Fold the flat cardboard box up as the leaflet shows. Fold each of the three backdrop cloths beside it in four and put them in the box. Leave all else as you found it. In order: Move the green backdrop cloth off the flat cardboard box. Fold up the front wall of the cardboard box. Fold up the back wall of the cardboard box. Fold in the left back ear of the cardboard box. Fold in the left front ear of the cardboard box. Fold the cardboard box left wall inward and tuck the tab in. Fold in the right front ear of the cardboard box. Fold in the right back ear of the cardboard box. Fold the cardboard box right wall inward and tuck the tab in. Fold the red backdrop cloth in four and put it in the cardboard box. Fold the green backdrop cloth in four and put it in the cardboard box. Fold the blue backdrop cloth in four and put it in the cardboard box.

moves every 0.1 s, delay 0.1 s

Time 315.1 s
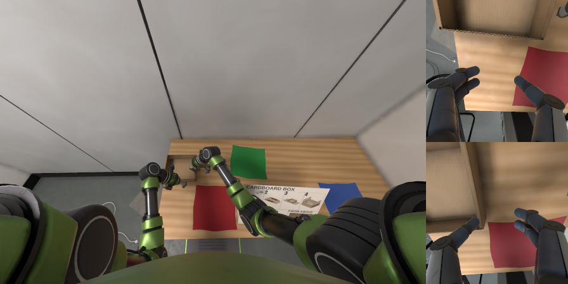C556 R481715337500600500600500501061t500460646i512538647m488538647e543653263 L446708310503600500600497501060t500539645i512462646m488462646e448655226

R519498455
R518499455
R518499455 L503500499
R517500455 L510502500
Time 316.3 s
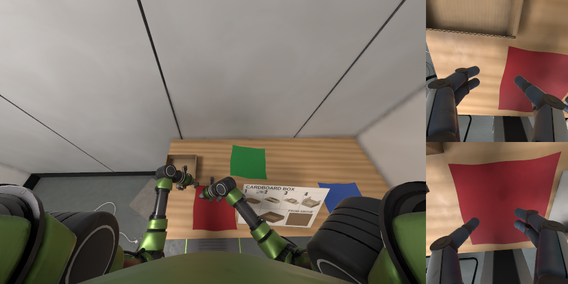C556 R498717293501600500600499501061t500460646i512538647m488538647e569653224 L467715312502600499600498501060t500539645i512462646m488462646e444655226

R512514455 L544515501
R510516456 L544516501
R508519457 L543517501
R506523459 L543517501
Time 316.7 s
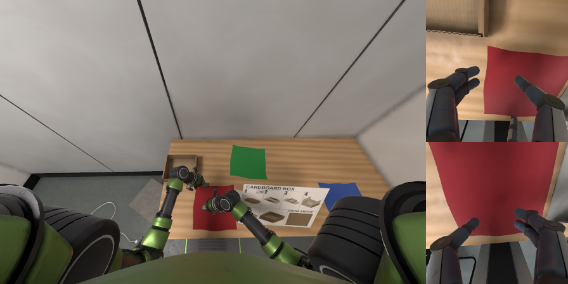C556 R502722279501600500600499501061t500460646i512538647m488538647e580649218 L481720313502600500600498501060t500539645i512462646m488462646e441655230

R505525463 L543517501
R503523470 L543517501
R502520478 L540518502
R501518487 L533519501
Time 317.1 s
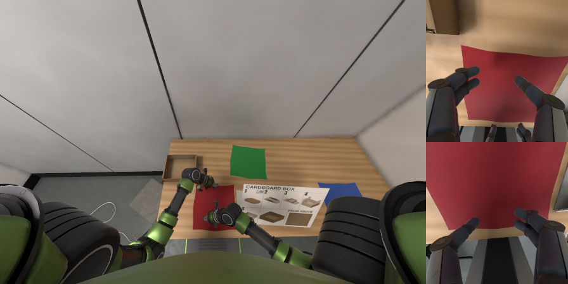C556 R503729267501600500600499501061t500460646i512538647m488538647e587647219 L495726313502600500600498501060t500539645i512462646m488462646e442656236

R501517494 L524520501
R500515498 L515519500
R499512499 L508516499
R499507499
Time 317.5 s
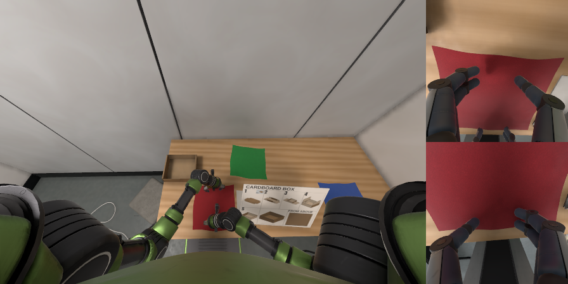C556 R503735265501600500600499501061t500460646i512538647m488538647e587648220 L502732314502600500600498501060t500539645i512462646m488462646e444656240

hold
hold
hold
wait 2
L499500500
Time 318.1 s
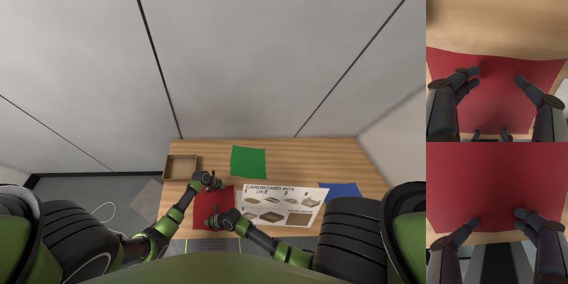C556 R503736265501600500600499501061t500460646i512538647m488538647e587648220 L503734313503600500600497501060t500539645i512462646m488462646e444656240

L498500500
hold
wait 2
R499501499 L500501499500500501500
R498501500 L500504500
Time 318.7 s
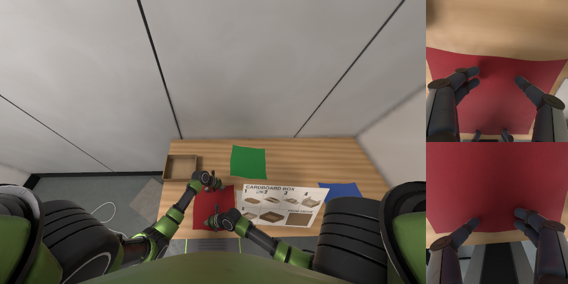C556 R503736265501600500600499501061t500460646i512538647m488538647e587648220 L503734314503600500600497501060t500539645i512462646m488462646e444656240

R497502500500500501500 L501506500500500502500
R497502500 L501506500500499502500
hold
hold
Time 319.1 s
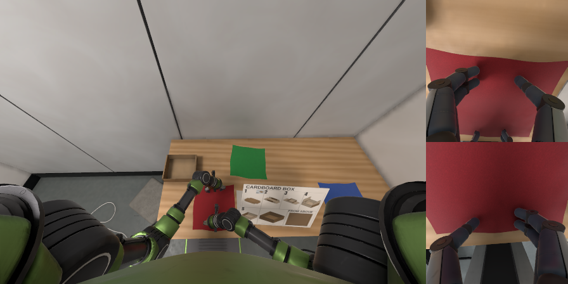C556 R503737265500600500600500501061t500460646i512538647m488538647e586648221 L503736314501600500600499501060t500539645i512462646m488462646e445656241

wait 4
R500499499
hold
hold
hold
R500500499
R500501499 L499501500
R500502499 L499502500
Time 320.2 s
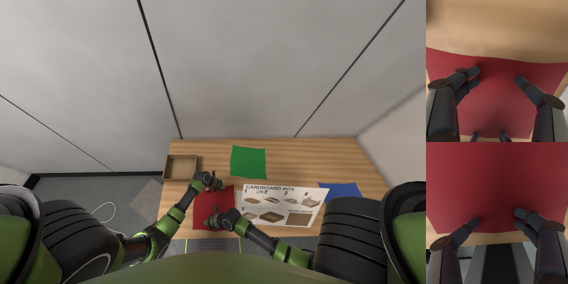C556 R503737265500600500600500501061t500460646i512538647m488538647e586648221 L503736314500600500600500501060t500539645i512462646m488462646e445656242

R499503499 L500503500
R499503499 L500503499
R500504499 L500503499
R500503499i500499500
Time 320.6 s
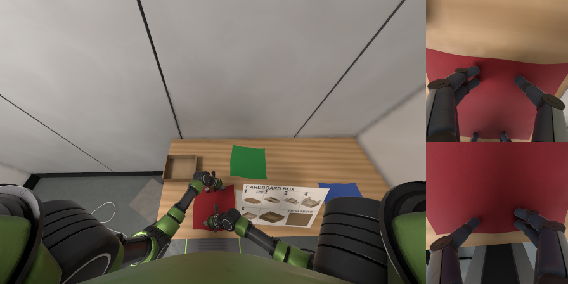C556 R502737265500600500600500501061t500460646i512539647m488538647e586648221 L503737314500600500600500502060t500539645i512462646m488462646e445656242

L499503499
R500502499i500499500
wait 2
Rm500499500 L499503499500501500500
R500502500500500500500 Li500501501
L500502499500500501500m500500501
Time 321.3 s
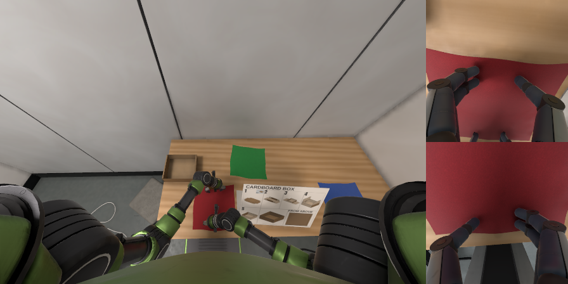C556 R502737265500600500600500501061t500460646i512538647m488538647e586648221 L503737314500600500600500501061t500539645i512462646m488462646e445656242

hold
Ri500498500
Rt500501500 Lt500500501
Rt500501499
hold
Rt500504500i500495500m500496500 Lt500496500i500505500m500505500
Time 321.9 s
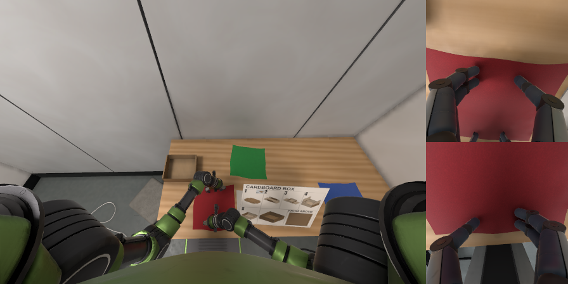C556 R503737265501600500600499501060t500461645i512538646m488538647e586648222 L503737314499600500600501501060t500539646i512462647m488462647e445656242

R500502499500500500500t500505500m500495500 Lt500495500
Ri500495500 Li500505500m500505500
Rt500505500i500495500m500495500 Lt500495500i500505500m500506500
Rt500505500i500495500m500495500 Lt500495500i500505500
